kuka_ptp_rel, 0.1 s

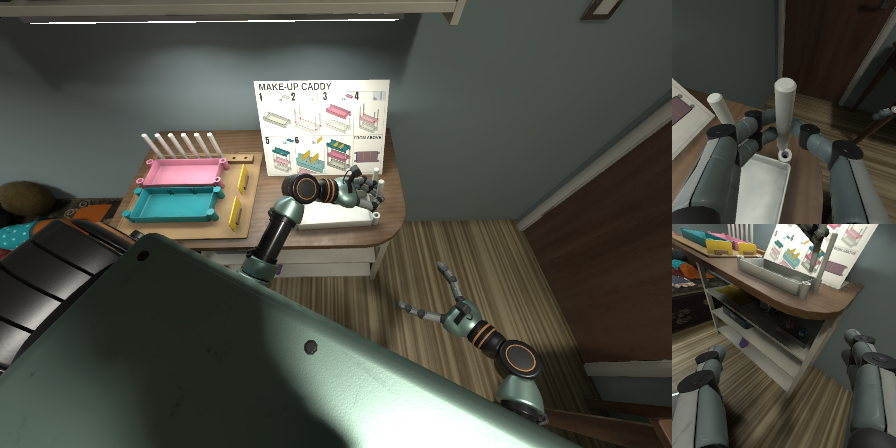R joints -24 12 108 81 -57 -9, 387 -99 36, 46 82 -35, 89 -40 23, 126, tips 0 -75 146, 12 74 147, -12 74 147. L joints -1 5 112 49 -64 43, 544 104 137, 61 -65 -45, -72 -69 0, 10, tips 0 14 145, 12 -13 146, -12 -13 147. Torso joints 711. Base. Camera 114 28 677, 47 22 -86, 43 -90 0

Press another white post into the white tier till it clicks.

L: PTP_REL {A1 -0.09, A2 -0.14, A3 0.07, A4 0.00, A5 0.00, A6 -0.13}
L: GRIP(0.0)
